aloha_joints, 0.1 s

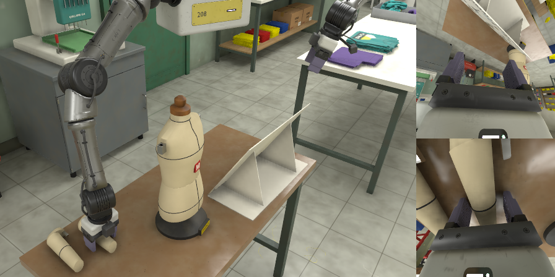R joints 45 53 -117 53 105 -32 -18, 322 -566 17, -14 -4 -99, -30 96 0, 64. L joints 94 60 -107 129 101 -68 -67, 356 212 440, -21 -27 -94, 76 -65 2, 78. Torso joints 528. Base. Camera 1152 -762 877, -70 49 -53, 56 83 3
[1.646, 1.054, -1.871, 2.259, 1.764, -1.194, -1.168, 0.83, 0.791, 0.921, -2.038, 0.933, 1.831, -0.563, -0.306, 0.68, 0.528, 0.000, 0.000, 0.000]

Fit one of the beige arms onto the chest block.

[1.646, 1.054, -1.871, 2.259, 1.764, -1.194, -1.168, 0.83, 0.786, 0.916, -2.036, 0.925, 1.832, -0.559, -0.306, 0.69, 0.528, 0.000, 0.000, 0.000]
